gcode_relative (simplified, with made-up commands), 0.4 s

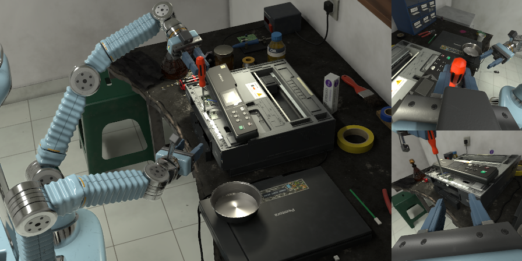R 511 4 164, 57 79 -24, 81 -59 0, 48. L 591 218 283, 31 -87 -38, -94 -33 0, 27. Camera 338 -1365 1298, 11 78 -62, 98 -19 -7

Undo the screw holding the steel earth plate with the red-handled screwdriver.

T1 G91 G1 X-0.2 Y-0.2 Z0.2
T2 G91 G1 X0.0 Y0.7 Z-2.0 A0.0 B0.0 C0.0 S0.3
